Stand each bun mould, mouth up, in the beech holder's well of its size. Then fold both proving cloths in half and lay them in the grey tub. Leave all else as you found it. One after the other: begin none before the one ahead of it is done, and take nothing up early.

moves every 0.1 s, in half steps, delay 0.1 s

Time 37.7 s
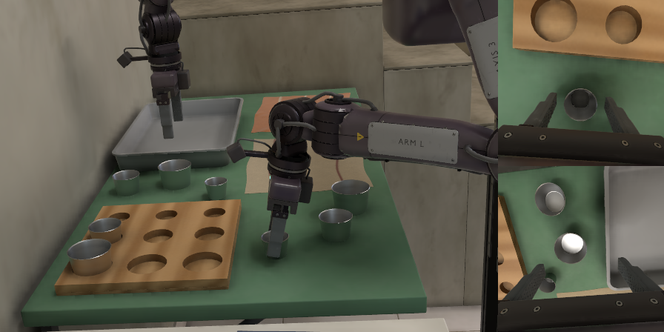C521 R449612593500600500507500600110e511522626 L498637501478597501506500600072e581582443

L500500500500500500497
hold
L503498500
L503498500500500500497
L501500498500500500497
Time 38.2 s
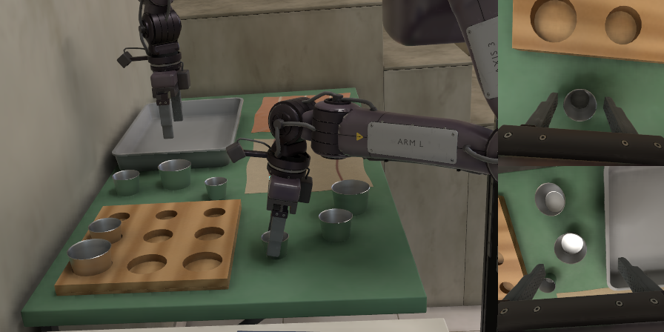C521 R449612593500600500507500600110e511522626 L498637501478598501506500600067e580582443

L501500498500500500497
L503498500500500500497
L503498500502500501497
L501498498502500501497
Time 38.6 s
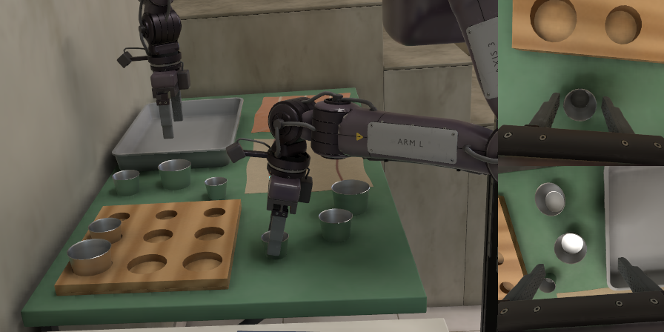C521 R449612593500600500507500600110e511522626 L498637501478598501506500600061e580582443

L501500498500500500497
L503500500500500500497
L503500500500500500497
L501498498500500500497
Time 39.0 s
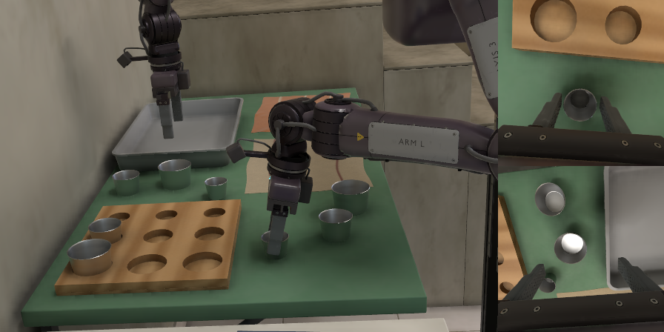C521 R449612593500600500507500600110e511522626 L498637501478598502506500600055e581582443

L501498498500500500497
L503500500500500500497
L503500500499500502497
L501498498499500502497
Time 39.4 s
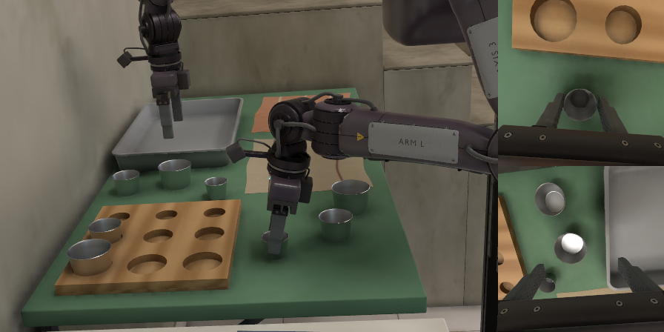C521 R449612593500600500507500600110e511522626 L498637501478597501506500600049e580581442

L501498498500500500497
L503500500500500500497
L503500500500500500497
hold
